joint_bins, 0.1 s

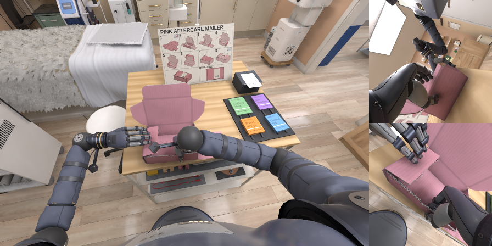R joints 34 24 -65 122 23 -101 68, 370 -26 906, -27 2 -96, 96 10 -27, 0, tips 15 32 123, 20 45 124, 4 43 122, -12 43 120, -27 49 109. L joints 8 23 -7 89 114 -86 -114, 435 108 952, 25 -81 -52, 41 58 -70, 46, tips 15 -16 124, 21 -77 125, 4 -77 125, -12 -78 122, -27 -80 109. Torso joints 780. Base. Head -8 54. Camera 122 -10 1482, 58 -8 -81, -14 -99 0

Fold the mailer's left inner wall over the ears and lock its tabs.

128 128 128 128 128 128 128 0 128 129 128 128 128 128 128 128 128 128 128 128 128 128 128 128 128 128 128 128 128 128 119 128 128 128 128 128 128 128 128 128 128 128 128 128 128 128 128 128 128 128 128 128
